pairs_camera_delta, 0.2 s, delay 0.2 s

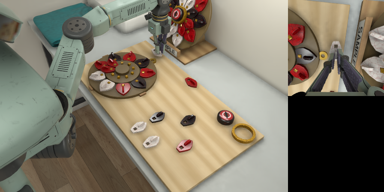R 66 -207 1242, 1 71 71, 77 -45 44, 6. Base. Camera 787, -2 -71 -71

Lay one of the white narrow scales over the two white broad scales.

position x=-57 y=-3 z=-62 rotation rx=+0.3 ry=+14.3 rz=+14.0 grip=-3
